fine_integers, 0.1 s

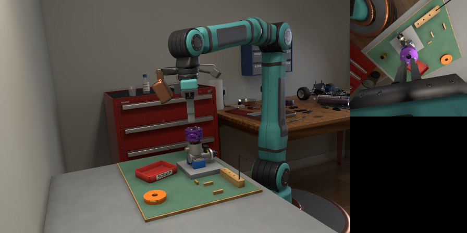R 503 234 180, 0 1 -100, 33 95 1, 11. Camera 803 1072 372, -28 -94 -20, -95 30 -8
50269,23351,18008,-5195,-30954,-94,1138

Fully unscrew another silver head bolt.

50589,23127,17889,-14512,-27846,-87,1138
